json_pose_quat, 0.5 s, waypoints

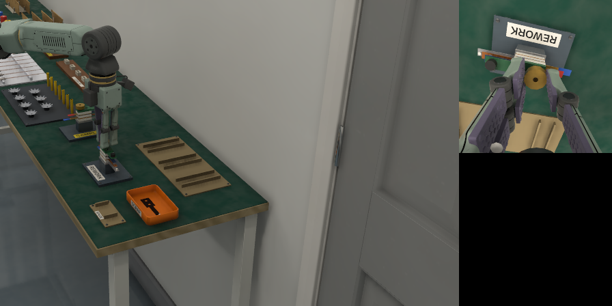R 646 -71 98, 0 0 -100, -13 99 0, 22. Camera -10 -1458 867, 53 71 -47, 82 -58 6
{"arm": {"position": [0.646, -0.071, 0.098], "rotation": [0.001, -0.066, 0.998, 0.001], "gripper": 0.022}}

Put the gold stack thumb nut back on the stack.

{"arm": {"position": [0.646, -0.070, 0.098], "rotation": [0.001, 0.494, 0.870, 0.000], "gripper": 0.017}}
